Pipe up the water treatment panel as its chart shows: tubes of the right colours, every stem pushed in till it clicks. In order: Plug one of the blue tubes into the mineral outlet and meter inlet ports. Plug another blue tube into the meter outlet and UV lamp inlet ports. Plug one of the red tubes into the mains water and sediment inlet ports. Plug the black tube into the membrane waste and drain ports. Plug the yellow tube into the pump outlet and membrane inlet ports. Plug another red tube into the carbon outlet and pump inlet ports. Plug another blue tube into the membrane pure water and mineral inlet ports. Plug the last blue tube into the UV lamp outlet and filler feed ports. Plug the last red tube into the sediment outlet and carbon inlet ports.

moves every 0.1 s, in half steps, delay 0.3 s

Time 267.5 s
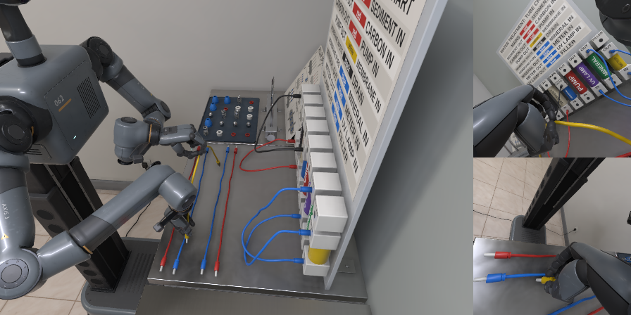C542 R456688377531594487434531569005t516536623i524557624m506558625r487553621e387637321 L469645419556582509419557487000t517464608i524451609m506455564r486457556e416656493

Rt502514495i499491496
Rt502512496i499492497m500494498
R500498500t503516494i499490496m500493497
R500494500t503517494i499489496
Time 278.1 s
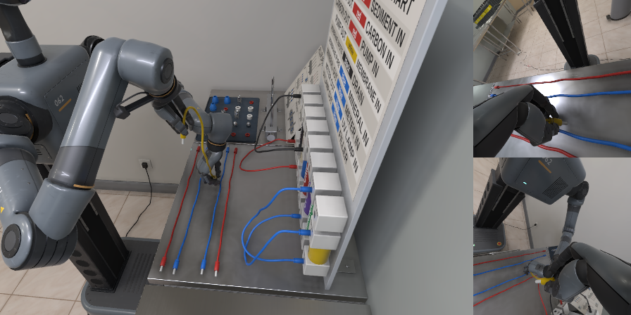C542 R464602391537593504455514588004t515536623i524556625m506557626r487547620e412607320 L475688435531594511578468553004t515463622i525441625m506444624r487448621e429641511

Lt502492498i499510497
Lt503490497i499510496
R500500500 L500498500t503487496i499511496
R500502500499498498500 L500494500
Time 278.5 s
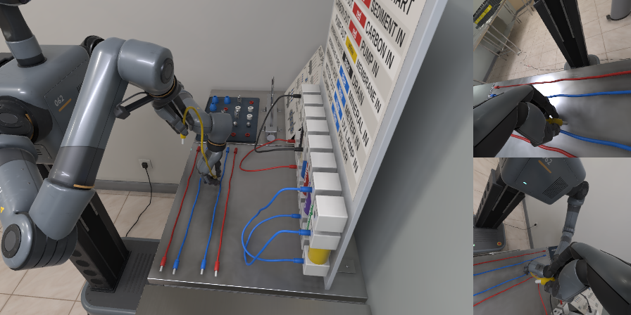C542 R464602391537593504455514588004t515536623i524556625m506557626r487547620e412607320 L475688435531594511578468553005t517464622i525441625m506444624r487448621e429641511

R504506500493490490500 L500476500t503486496i499512496m500502499
R512512501488478481500e502490499 L500456500501502497500
R516518501482468473500e495476491 L501450502502512490500i499513495m500503499
R518522500476460467500e500482496 L504456503504526482500t503486495i499514495
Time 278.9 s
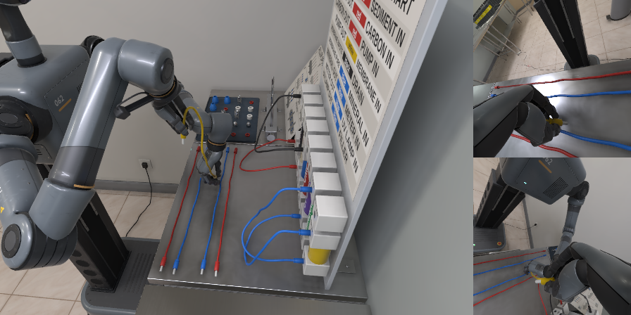C542 R464602391537593504455514588004t515536623i524556625m506557626r487547620e412607320 L475688435531594511578468553005t517465622i525442625m506444624r487448621e430641511

R520526499474456464500e504498503 L505470504508538471500
R521526498474454464500e502504504 L507486505510544463500t502484495i499513496m500504499r500501500
R523526497472454463500 L509492504508550460500m500504498
R523528497473456462500 L510494506510552459500i499514495m500505498r500502500
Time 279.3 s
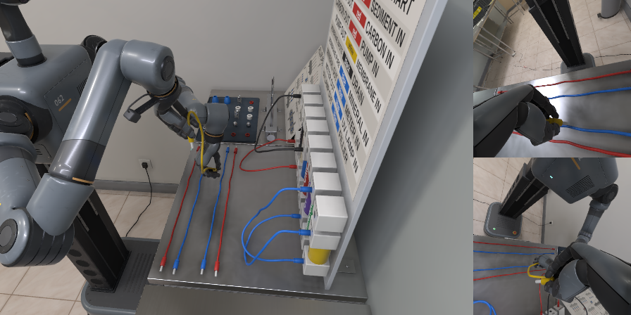C542 R468606391553585502441535573004t515536623i524556625m506557626r487547620e412604319 L476678436540591509581461544004t516464623i525441625m506444624r487448621e432637512

R523528497474456464500 L508496507510552459500t503484494
R523526497473454462500 L510498506510552459500t503487496i499513496
R523528497473454462500 L511498508508552460500
R524528494473456462500 L512496510508552460500
